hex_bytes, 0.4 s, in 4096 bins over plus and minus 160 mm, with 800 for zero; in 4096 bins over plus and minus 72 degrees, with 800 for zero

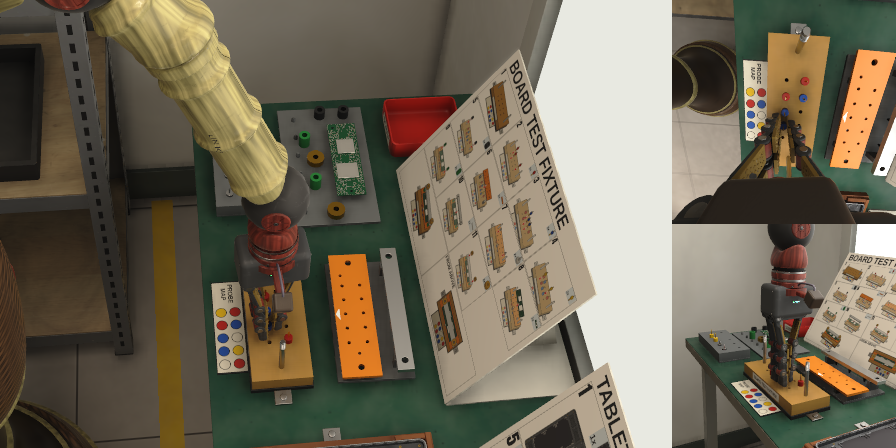R -5 1334 826, -1 100 0, 97 1 23, 9. Camera 1386, 5 80 60, 100 -7 0

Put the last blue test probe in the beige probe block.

805804800800800800D1D
